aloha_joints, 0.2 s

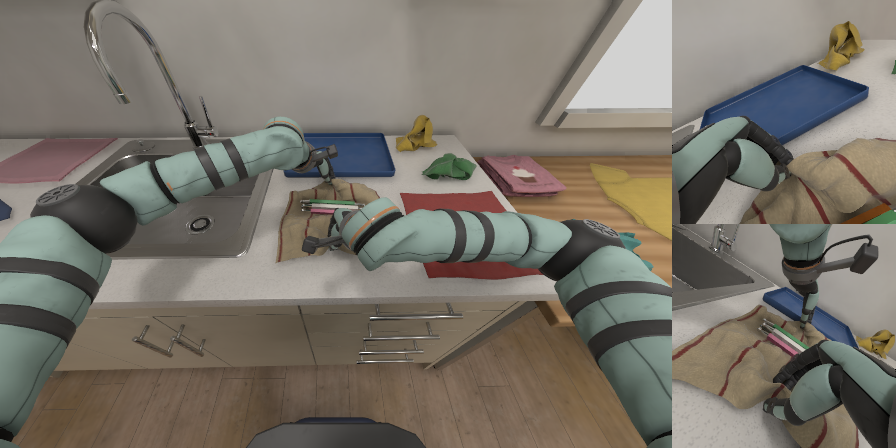R joints 81 40 -61 124 73 -110 135, 484 7 929, 10 29 -95, 99 -2 10, 17, tips 13 25 104, 17 54 105, 4 54 105. L joints 92 40 -67 77 82 -63 88, 670 10 940, -1 -43 -90, -100 1 1, 0, tips 6 -41 101, 17 -39 103, 4 -48 107. Torso joints 178. Base. Head 0 35. Camera 191 0 1294, 68 0 -73, 0 -100 0
[1.603, 0.702, -1.177, 1.350, 1.424, -1.094, 1.533, 0.00, 0.006, -0.041, 0.101, 0.017, -0.039, 0.103, 0.004, -0.048, 0.107, 1.414, 0.707, -1.065, 2.167, 1.275, -1.921, 2.354, 0.21, 0.013, 0.025, 0.104, 0.017, 0.054, 0.105, 0.004, 0.054, 0.105, 0.178, 0.000, 0.000, 0.000, 0.000, 0.611]

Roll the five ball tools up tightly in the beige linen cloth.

[1.603, 0.701, -1.177, 1.350, 1.423, -1.094, 1.534, 0.00, 0.014, -0.049, 0.099, 0.017, -0.037, 0.102, 0.004, -0.040, 0.103, 1.419, 0.703, -1.073, 2.177, 1.280, -1.944, 2.379, 0.28, 0.013, 0.022, 0.104, 0.017, 0.057, 0.105, 0.004, 0.057, 0.105, 0.178, 0.000, 0.000, 0.000, 0.001, 0.611]
